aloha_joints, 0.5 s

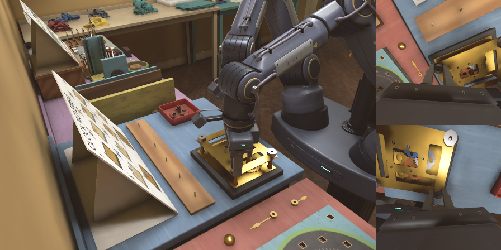R joints -10 18 13 111 -26 62 -160, 387 -130 80, 0 0 -100, 28 -96 0, 21. L joints -61 60 -66 80 34 74 150, 501 28 81, 0 0 -100, -48 -88 0, 21. Torso joints 453. Base. Camera 836 442 553, -38 -74 -55, -87 48 -5
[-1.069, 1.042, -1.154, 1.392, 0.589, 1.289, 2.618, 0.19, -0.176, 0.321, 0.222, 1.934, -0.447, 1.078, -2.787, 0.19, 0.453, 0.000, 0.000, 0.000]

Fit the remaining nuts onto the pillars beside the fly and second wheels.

[-0.964, 0.898, -0.881, 1.395, 0.338, 1.204, 1.572, 0.00, -0.328, 0.316, 0.038, 1.939, -0.390, 1.048, -1.627, 0.00, 0.453, 0.000, 0.000, 0.000]
